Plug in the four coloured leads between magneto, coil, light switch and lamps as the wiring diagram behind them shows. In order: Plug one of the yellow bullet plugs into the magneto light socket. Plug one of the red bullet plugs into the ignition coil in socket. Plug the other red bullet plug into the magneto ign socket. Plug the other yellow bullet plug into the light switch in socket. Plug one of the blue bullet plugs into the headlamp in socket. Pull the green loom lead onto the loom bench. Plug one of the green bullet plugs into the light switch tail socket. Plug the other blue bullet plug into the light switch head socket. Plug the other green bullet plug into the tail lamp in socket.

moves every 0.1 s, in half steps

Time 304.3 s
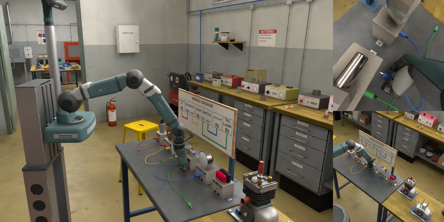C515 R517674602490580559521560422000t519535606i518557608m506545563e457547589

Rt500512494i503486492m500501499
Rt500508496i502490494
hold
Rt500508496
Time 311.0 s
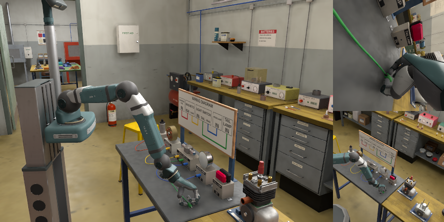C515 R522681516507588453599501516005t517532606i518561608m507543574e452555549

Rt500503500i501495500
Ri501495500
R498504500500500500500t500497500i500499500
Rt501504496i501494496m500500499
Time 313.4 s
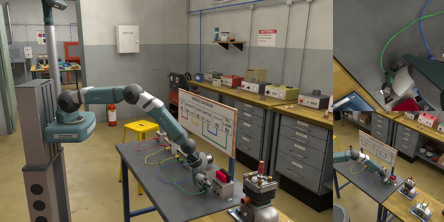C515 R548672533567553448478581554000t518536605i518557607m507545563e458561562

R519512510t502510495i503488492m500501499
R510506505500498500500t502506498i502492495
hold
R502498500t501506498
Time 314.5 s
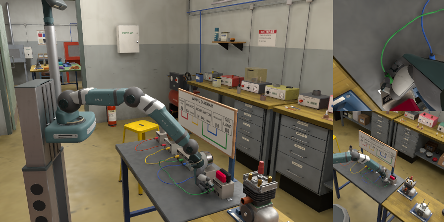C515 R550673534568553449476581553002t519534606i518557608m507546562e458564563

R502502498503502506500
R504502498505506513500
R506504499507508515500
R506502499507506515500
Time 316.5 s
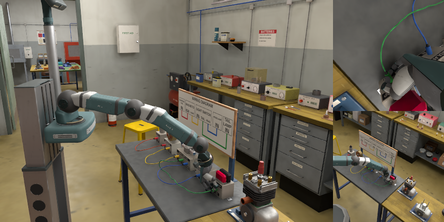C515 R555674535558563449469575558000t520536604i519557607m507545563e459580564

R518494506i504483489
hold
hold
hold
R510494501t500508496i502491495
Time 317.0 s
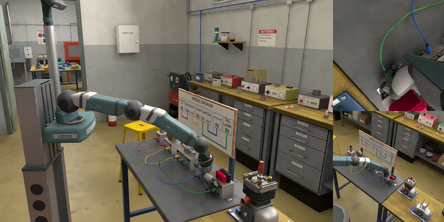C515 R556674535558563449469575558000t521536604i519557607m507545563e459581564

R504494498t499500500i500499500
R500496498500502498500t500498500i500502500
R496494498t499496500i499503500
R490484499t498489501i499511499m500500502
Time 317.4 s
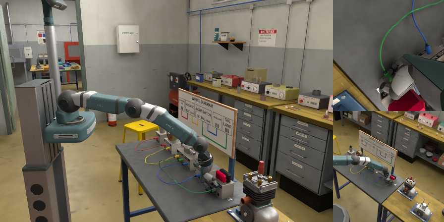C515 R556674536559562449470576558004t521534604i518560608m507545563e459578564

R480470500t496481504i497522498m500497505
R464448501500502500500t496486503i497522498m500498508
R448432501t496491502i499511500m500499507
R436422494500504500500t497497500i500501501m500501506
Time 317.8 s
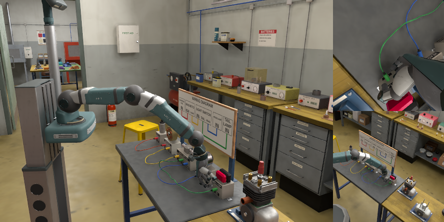C515 R549664535559562448471576558030t517517607i516582606m507542570e458559564

R431422485500506502500i500496501
R436432480500506502500t500499500
R446450481500506502500m500500501
R463466485
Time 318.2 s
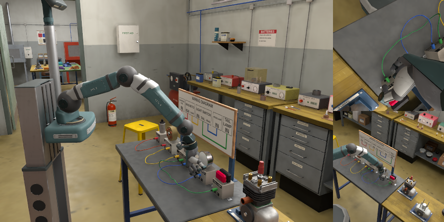C515 R536650532557562446473576559030t515516607i516578607m507543573e451539563

R477478488
R489490493500502502500
hold
hold
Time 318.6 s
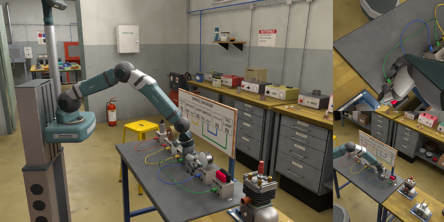C515 R533647531556563445473576560030t516516607i516578607m507543574e449535562

hold
hold
hold
hold
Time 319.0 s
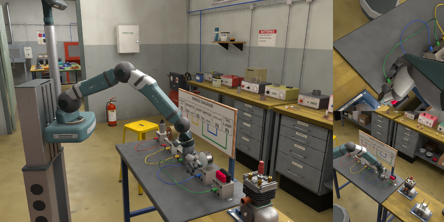C515 R533648531556563445473576560030t516516607i516578607m507543574e449535562

hold
hold
hold
hold
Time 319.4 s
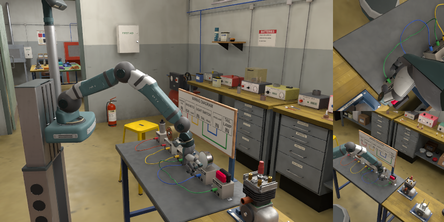C515 R533648531556563445473576560030t516516607i516578607m507543574e449535562

done
